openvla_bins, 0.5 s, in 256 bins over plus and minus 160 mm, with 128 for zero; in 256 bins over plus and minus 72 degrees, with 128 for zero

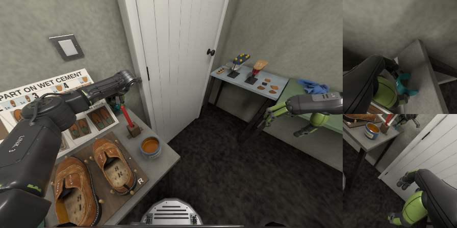R 356 43 364, 0 69 73, -82 -42 39, 61, tips 15 8 124, 24 85 125, 7 85 125, -10 40 66, -22 40 59. L -316 -40 672, -15 85 51, 88 36 -33, 38, tips 14 -21 124, 24 -75 125, 6 -73 125, -10 -41 62, -21 -40 57. Base. Head 0 46. Camera 1397, 0 -69 -72

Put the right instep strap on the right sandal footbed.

128 128 128 128 128 128 163 128 128 128 128 128 128 128 128 128 128 128 128 128 128 128 135 104 94 128 148 149 62 128 128 128 128 128 128 128 128 128 128 127 125 128 127 125 128 128 128 128 128
